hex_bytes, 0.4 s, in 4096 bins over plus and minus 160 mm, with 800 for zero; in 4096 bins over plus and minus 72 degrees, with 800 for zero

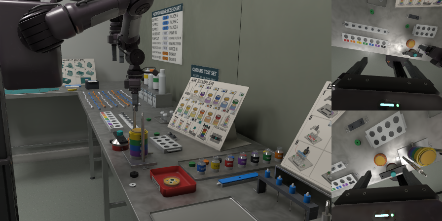R -128 272 1243, 0 100 -1, 6 -1 -100, 90. L -233 87 1462, 0 100 0, 43 0 -90, 110. Base. Camera 454, 0 23 97, 100 -1 0

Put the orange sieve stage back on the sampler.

7E16AFC298048036A22D98037FA802800800800000800800800
